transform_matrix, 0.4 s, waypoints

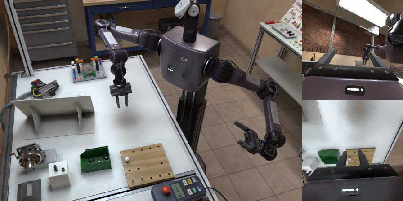R 404 -156 234, 10 19 -98, -85 53 2, 35. L 251 450 316, 45 -69 57, -84 -55 0, 110. Base. Camera 1230 688 1282, -60 -47 -65, -64 77 3
right matrix: -0.525 -0.846 0.096 0.404 -0.824 0.533 0.193 -0.156 -0.214 0.022 -0.977 0.234; gripper: 0.035
left matrix: -0.308 -0.838 0.451 0.251 0.480 -0.546 -0.687 0.450 0.822 0.005 0.570 0.316; gripper: 0.110
base: 0.000 0.000 0.000

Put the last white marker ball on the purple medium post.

right matrix: -0.526 -0.845 0.098 0.402 -0.822 0.534 0.199 -0.162 -0.220 0.024 -0.975 0.234
left matrix: -0.309 -0.838 0.450 0.249 0.477 -0.546 -0.689 0.444 0.823 0.002 0.568 0.319
base: 0.002 0.021 0.029
